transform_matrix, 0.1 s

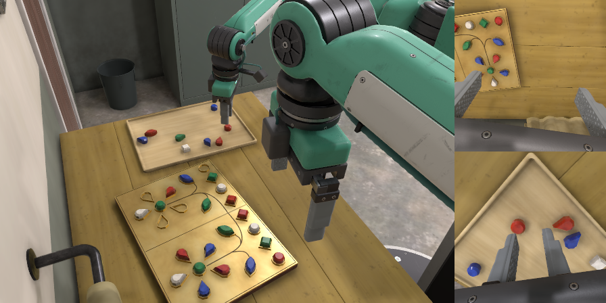R 504 -399 866, 0 1 -100, 45 90 1, 28. L 536 126 1115, 0 0 -100, 0 100 0, 110. Camera 692 427 1465, -17 -74 -65, -97 22 0
right matrix: -0.895 0.446 0.001 0.504 0.446 0.895 0.006 -0.399 0.002 0.006 -1.000 0.866; gripper: 0.028
left matrix: -1.000 -0.001 -0.002 0.536 -0.001 1.000 0.002 0.126 0.002 0.002 -1.000 1.115; gripper: 0.110

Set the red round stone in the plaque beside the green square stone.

right matrix: -0.895 0.447 -0.003 0.497 0.447 0.895 0.000 -0.415 0.002 -0.001 -1.000 0.846
left matrix: -1.000 -0.001 -0.002 0.536 -0.001 1.000 0.001 0.127 0.002 0.001 -1.000 1.115
